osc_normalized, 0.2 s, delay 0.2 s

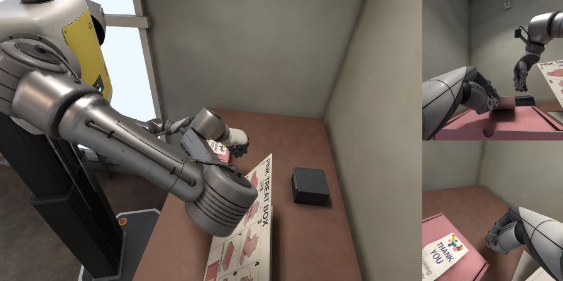R 518 5 922, -1 26 -97, 100 4 0, 0, tips 18 45 134, 25 56 135, 7 54 135, -11 55 131. L 416 124 899, 71 -54 -44, -61 -17 -77, 0, tips 18 -45 134, 25 -57 135, 6 -56 135, -11 -51 131. Base. Camera 345 -654 1551, 10 75 -65, 99 -15 -1

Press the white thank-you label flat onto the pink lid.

[0.000, 0.000, 0.000, 0.000, 0.000, 0.000, 1.00, 0.000, 0.000, 0.000, 0.000, 0.000, 0.000, 0.000, 0.000, 0.000, 0.000, 0.000, 0.000, 0.000, 0.000, 0.000, 0.000, 0.000, 0.000, 1.00, 0.000, 0.000, 0.000, 0.000, 0.000, 0.000, 0.000, 0.000, 0.000, 0.000, 0.000, 0.000, 0.000, 0.000, 0.000]
